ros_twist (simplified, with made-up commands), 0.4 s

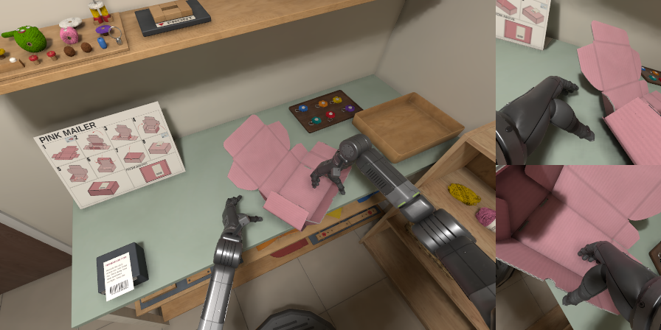R 542 -253 856, -36 -17 -92, 73 56 -39, 92, tips 15 -10 123, 21 99 125, 4 96 125, -13 100 122, -27 97 106. L 548 55 860, 35 -72 -60, -90 -44 0, 96, tips 15 11 124, 21 -102 125, 4 -105 125, -13 -105 121, -28 -103 103. Base. Camera 169 130 1640, 58 -13 -80, -28 -96 -4

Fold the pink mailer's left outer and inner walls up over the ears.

right_twist: {linear: {x: -0.001, y: -0.001, z: 0.000}, angular: {x: 0.00, y: 0.00, z: 0.00}}
right_gripper: {position: 0.077}
right_thumb: {thumb_x: 0.000, thumb_y: 0.015, thumb_z: 0.003}
right_index: {index_x: 0.000, index_y: 0.000, index_z: 0.000}
right_middle: {middle_x: -0.001, middle_y: 0.011, middle_z: -0.001}
right_ring: {ring_x: 0.002, ring_y: -0.001, ring_z: -0.002}
right_little: {little_x: 0.000, little_y: 0.000, little_z: 0.000}
left_twist: {linear: {x: 0.001, y: 0.002, z: -0.001}, angular: {x: 0.00, y: 0.00, z: 0.00}}
left_gripper: {position: 0.096}
left_thumb: {thumb_x: 0.000, thumb_y: 0.000, thumb_z: 0.000}
left_index: {index_x: 0.000, index_y: 0.000, index_z: 0.000}
left_middle: {middle_x: 0.000, middle_y: 0.000, middle_z: 0.000}
left_ring: {ring_x: 0.000, ring_y: 0.000, ring_z: 0.000}
left_little: {little_x: 0.000, little_y: 0.000, little_z: 0.000}
cmd_vel: {linear: {x: 0.000, y: 0.000}, angular: {z: 0.000}}
